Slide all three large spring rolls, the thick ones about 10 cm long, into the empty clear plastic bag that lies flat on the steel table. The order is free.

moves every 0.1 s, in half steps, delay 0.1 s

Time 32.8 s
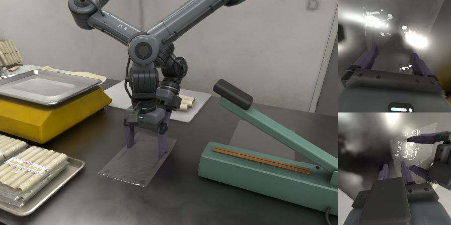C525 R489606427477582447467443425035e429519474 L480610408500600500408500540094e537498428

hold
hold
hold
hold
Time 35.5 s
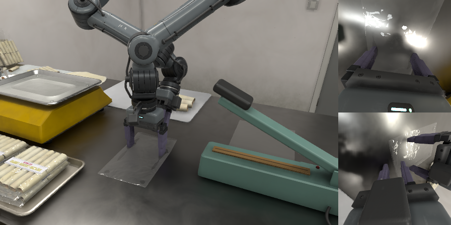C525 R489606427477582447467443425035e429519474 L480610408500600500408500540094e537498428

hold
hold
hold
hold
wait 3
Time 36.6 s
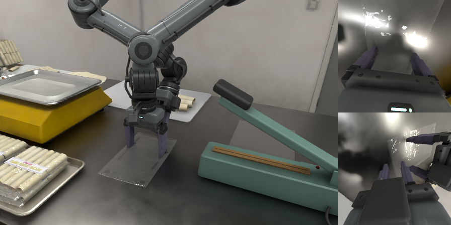C525 R488606426477582447468442425035e429518474 L480610408500600500408500540094e537498428

R493500484
R493500486
R493500486
R495500487
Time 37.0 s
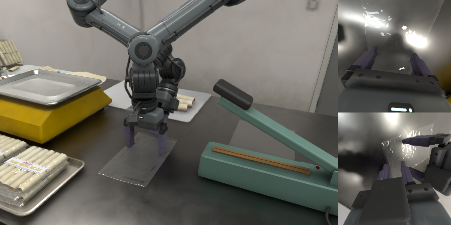C525 R486606422477582447468442425035e429517473 L480610408500600500408500540094e537498428

R495500487
R495500487
hold
hold
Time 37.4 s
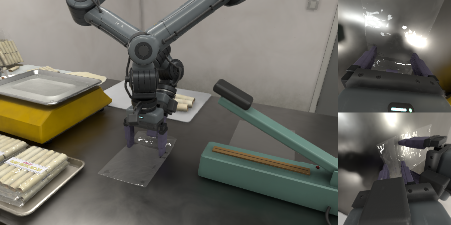C525 R485606419477582447468442425035e428516472 L480610408500600500408500540094e537498428

hold
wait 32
R500500500502500500465
hold
hold
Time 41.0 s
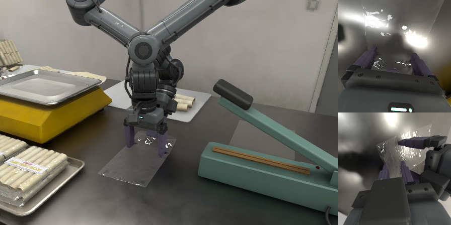C525 R485606419477582447468443425035e428516472 L480610408500600500408500540094e537498428

hold
hold
hold
hold
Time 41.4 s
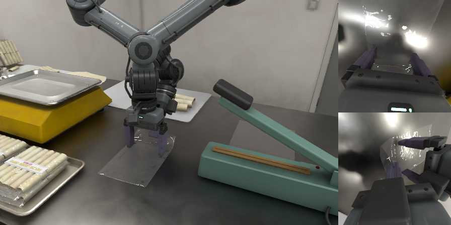C525 R485606419477582448468443425002e429516472 L480610408500600500408500540094e537498428

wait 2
R502500502502502498500 L508480500500502500490
R501498504507502495500 L521456498498506502490
R502496502509500496500 L539448488495512503484
R502496500509500496500 L554454486495518503500
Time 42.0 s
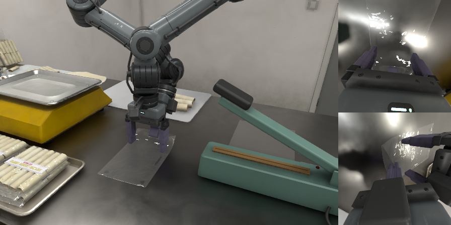C525 R485606420478584450466445423002e428517473 L482605408499600499409500542094e542494423

R502498502509502496500 L566462487495524503500
R499498504511502496500 L571470490493528505500
R500498502511500496500 L567476499492528509500
R502500500513500495500 L557482512491528513500
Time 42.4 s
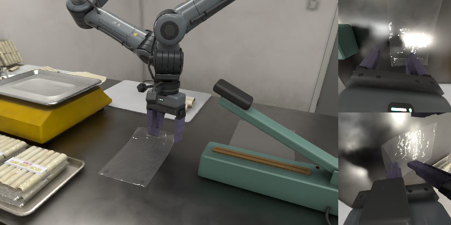C525 R486605420480588456464452420002e428519475 L496596405496600494418500557078e560484412

R498502500516502493500 L547488528489530514500
R498502502518500493500 L534492535489530516500
R500500502518500493500 L525494546490528518500e560486494
R500500500518500493500 L522496551490528518500e567504499
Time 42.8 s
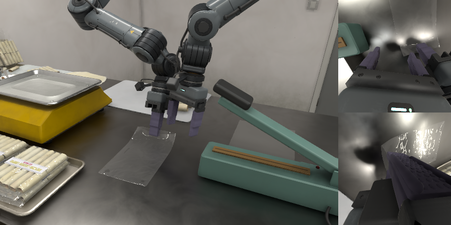C525 R486605420485593466462463415002e429520475 L507593410483598488433497574078e577479408

R500502498518500491500 L520496553488530520500e574522507
R502502498518500491500 L520496551488530520500e585532513
R500500500518500493500 L520496551490530520500e588534520
R500500500518500493500 L520496551490528520500e587534526
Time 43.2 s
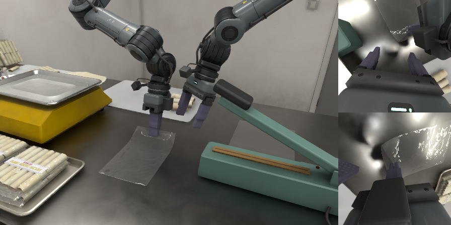C525 R486605420491597479461477411002e431519473 L512592421466593486452496588078e594483409

R500500500518500493500 L517496555490528520500e587540534
R500500500518500493500 L517498557490530520500e585544542
R500500500518500491500 L512498560492530521500e573540543
R502500500516500493500e510484482 L505500566494530521500e561538543
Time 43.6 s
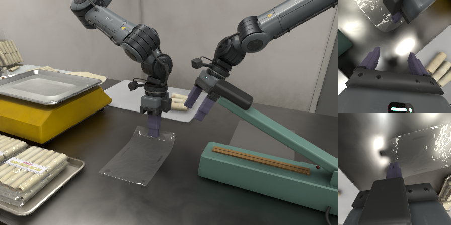C525 R486605420496600492460491409002e433518471 L516591433449585488474497596078e613491416

R500500500509500496500 L497502573496530522500e540534535
L494504578500530520500e530534533
L492506582500532520500e522538533
L489506584501532523500
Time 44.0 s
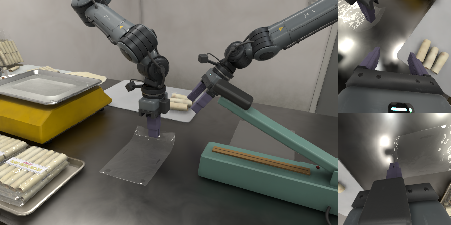C525 R486605420500600500460500409002e435516468 L516591449435576500497498600078e623499424

L489504584502530521500
L489504585502530521500
L490506588502532521500
L492504580502530519500
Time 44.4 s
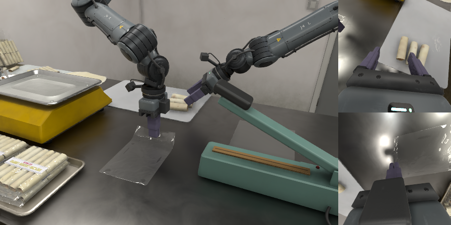C525 R486605420500600500460500409002e435516468 L514592468426564517521498598078e623506428

L496502548502518513500
hold
hold
hold
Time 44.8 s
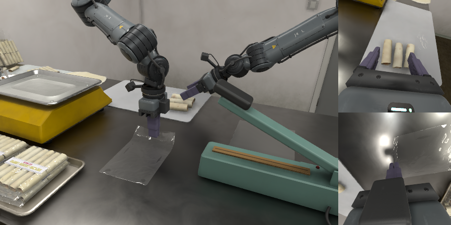C525 R486605420500600500460500409002e435516468 L513593480423557529535500594078e621510430

L491516504502502502500
L482534507501504504500
L482538507501504504500
L487534505502504502500
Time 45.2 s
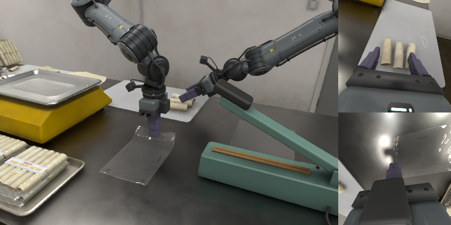C525 R486605420500600500460500409002e435516468 L511597480423556530536500593078e618512430

L493530505
L495526503
L498518502
hold
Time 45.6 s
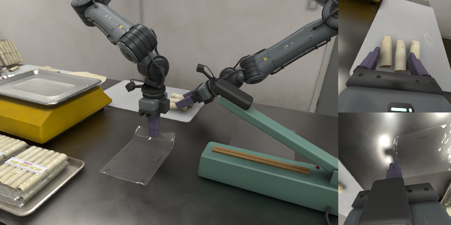C525 R486605420500600500460500409002e435516468 L509603481422554532538500592078e614517431

hold
hold
L500500500500500500497
hold
hold
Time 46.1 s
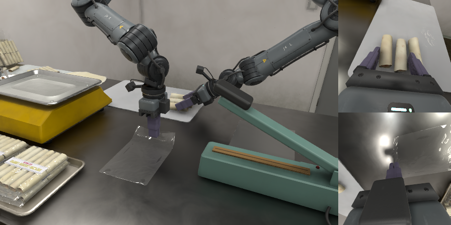C525 R486605420500600500460500409002e435516468 L509604481423555532538500592078e614517431

hold
L500500500500500500497
hold
L500498500500500500497
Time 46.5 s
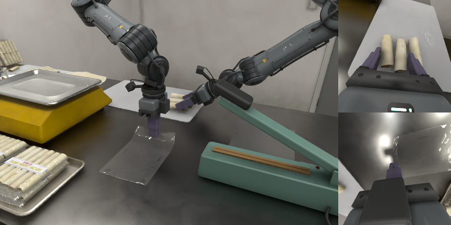C525 R486605420500600500460500409002e435516468 L509604481423555532538500592072e614517431

hold
L500500500500500500497
hold
L500500500500500500497
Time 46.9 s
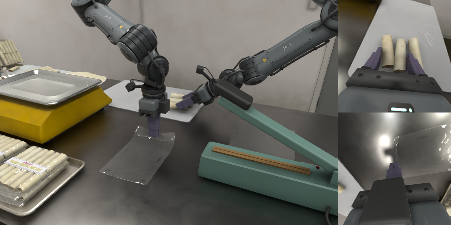C525 R486605420500600500460500409002e435516468 L509604481423555532538500592066e614517431

hold
L502500500500500500497
hold
L500502500500500500497
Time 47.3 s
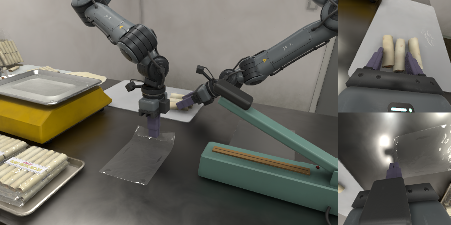C525 R486605420500600500460500409002e435516468 L509604481422555532538500592061e614517431

hold
L500500500500500500497
hold
L500500500500500500497
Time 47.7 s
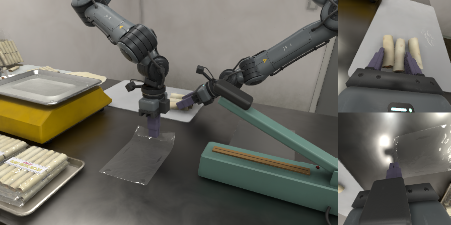C525 R486605420500600500460500409002e435516468 L509604481422554532538500592056e614517431

hold
L500500500500500500497
hold
L500502500500500500497
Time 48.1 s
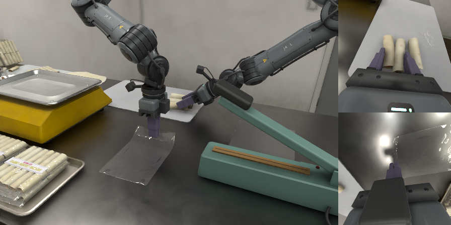C525 R486605420500600500460500409002e435516468 L509604481422554532538500593052e614517431

hold
L500500500500500500497
hold
hold
